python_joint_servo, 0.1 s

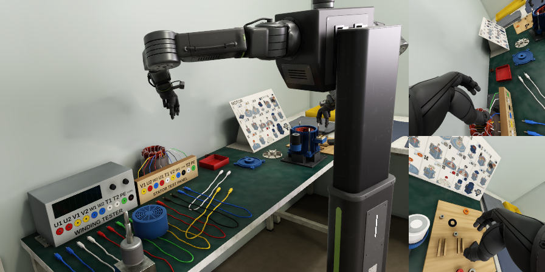R joints 21 80 -68 100 11 -33 94, 401 -462 137, 1 1 -100, 93 -37 0, 45, tips 13 10 104, 20 68 105, 5 68 105, -8 34 55, -18 33 50. L joints 95 73 -113 101 101 -37 -21, 512 318 323, 0 1 -100, -75 66 0, 44, tips 13 -11 105, 20 -68 105, 5 -68 105, -8 -34 55, -18 -33 50. Torso joints 871. Base. Camera -664 909 627, 81 -50 -29, -54 -84 -8
right.servo_j([0.361, 1.399, -1.189, 1.748, 0.188, -0.571, 1.633])
right.gripper.move(0.045)
right.move_thumb(0.013, 0.010, 0.104)
right.move_index(0.020, 0.068, 0.105)
right.move_middle(0.005, 0.068, 0.105)
right.move_ring(-0.008, 0.034, 0.055)
right.move_little(-0.018, 0.033, 0.050)
left.servo_j([1.659, 1.272, -1.965, 1.761, 1.762, -0.641, -0.371])
left.gripper.move(0.044)
left.move_thumb(0.013, -0.011, 0.105)
left.move_index(0.020, -0.068, 0.105)
left.move_middle(0.005, -0.068, 0.105)
left.move_ring(-0.008, -0.034, 0.055)
left.move_little(-0.018, -0.033, 0.050)
torso.move(0.871)
base.move(0.000, 0.000, 0.000)

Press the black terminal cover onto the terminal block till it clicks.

right.servo_j([0.342, 1.303, -1.170, 1.518, 0.215, -0.559, 1.714])
right.move_middle(0.005, 0.069, 0.105)
right.move_little(-0.017, 0.033, 0.050)
left.move_middle(0.006, -0.068, 0.105)
left.move_little(-0.018, -0.033, 0.049)
